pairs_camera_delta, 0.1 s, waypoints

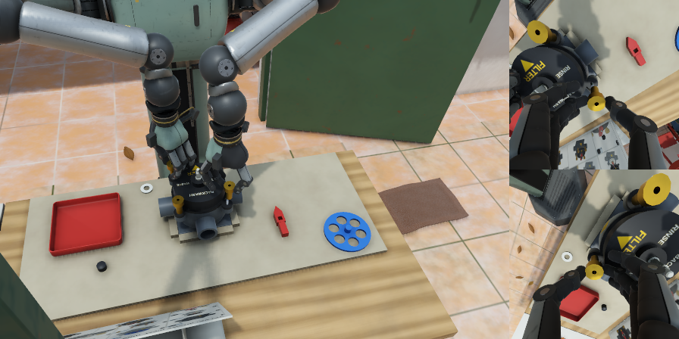R -211 -16 1061, -5 68 73, 78 49 -39, 22, tips 0 -20 145, 23 29 146, 0 19 147, -23 29 146. L -62 34 986, -4 68 73, 88 37 -30, 22, tips 0 24 146, 23 -29 146, 0 -15 146, -23 -29 147. Base. Camera 930, 4 -68 -73

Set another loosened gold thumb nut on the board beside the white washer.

R: position x=+0 y=+0 z=+0 rotation rx=+1.2 ry=-17.7 rz=-19.0 grip=-14 thumb thumb_x=+0 thumb_y=+10 thumb_z=-4 index index_x=+0 index_y=+0 index_z=+0 middle middle_x=+0 middle_y=-13 middle_z=-4 ring ring_x=+0 ring_y=+0 ring_z=+0 | L: position x=+25 y=+13 z=-8 rotation rx=-0.4 ry=+6.1 rz=+6.6 grip=-14 thumb thumb_x=+0 thumb_y=-6 thumb_z=-1 index index_x=+0 index_y=+0 index_z=+0 middle middle_x=+0 middle_y=+8 middle_z=-3 ring ring_x=+0 ring_y=+0 ring_z=+0 | base forward=-1 left=+0 turn_left=+0.0
